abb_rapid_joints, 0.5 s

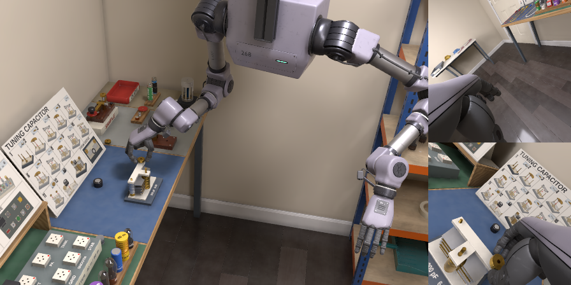R joints -27 1 121 -31 -76 62, 283 -362 104, -1 0 -100, 53 -85 0, 26, tips 15 26 124, 22 67 125, 5 67 124, -12 42 56, -27 39 52. L joints -46 62 117 12 -31 51, 328 450 127, 0 0 -100, -100 0 0, 96, tips 15 12 123, 26 -105 124, 5 -106 125, -16 -106 122, -40 -102 103. Torso joints 555. Base. Camera 1492 469 1158, -76 -34 -56, -43 90 4
T_ROB_R: MoveAbsJ [-27.5,1.5,121.3,-30.9,-75.6,62.1], vmax, fine, tool0;
T_ROB_R: g_MoveTo 26.0;
T_ROB_R: Set_thumb [14.9,25.7,124.2];
T_ROB_R: Set_index [22.3,66.8,124.8];
T_ROB_R: Set_middle [5.0,66.5,124.2];
T_ROB_R: Set_ring [-11.7,41.6,56.1];
T_ROB_R: Set_little [-27.4,38.7,52.2];
T_ROB_L: MoveAbsJ [-45.7,61.9,117.4,12.5,-31.4,51.1], vmax, fine, tool0;
T_ROB_L: g_MoveTo 96.0;
T_ROB_L: Set_thumb [15.0,12.0,123.1];
T_ROB_L: Set_index [25.9,-105.4,124.4];
T_ROB_L: Set_middle [5.0,-106.2,125.3];
T_ROB_L: Set_ring [-16.1,-106.3,121.7];
T_ROB_L: Set_little [-39.7,-102.0,103.2];
Set_torso [555.2];
Set_base [0.0,0.0,0.0];

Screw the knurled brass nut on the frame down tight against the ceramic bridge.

T_ROB_R: MoveAbsJ [-43.2,37.1,127.0,13.8,-43.1,21.1], vmax, fine, tool0;
T_ROB_R: g_MoveTo 29.3;
T_ROB_R: Set_thumb [14.9,24.4,124.2];
T_ROB_R: Set_index [22.3,68.2,125.6];
T_ROB_R: Set_middle [5.0,69.4,125.3];
T_ROB_R: Set_ring [-11.5,39.8,66.0];
T_ROB_R: Set_little [-27.2,38.0,59.2];
T_ROB_L: MoveAbsJ [-45.6,61.8,117.4,12.5,-31.5,50.8], vmax, fine, tool0;
